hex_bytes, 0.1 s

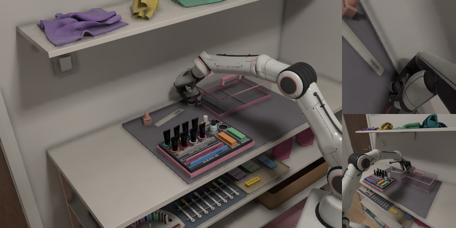R 55 891 1572, 25 92 30, -77 0 64, 30, tips 21 31 177, 21 102 178, 9 62 105, -14 57 94, -30 55 84. Base. Camera 931, -2 52 85, 100 5 0

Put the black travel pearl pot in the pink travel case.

800800800800800800CF87FE8488008037CB801800800800800800800800800800800800800
